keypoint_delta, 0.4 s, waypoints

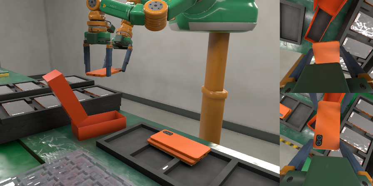R -103 138 857, -22 81 -54, -93 -1 37, 75. L -148 135 745, -3 100 -1, -93 -2 37, 75. Camera 331, 0 27 96, 100 -1 0

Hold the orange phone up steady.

R500497500491500504510500496 L501496500508501497490500504
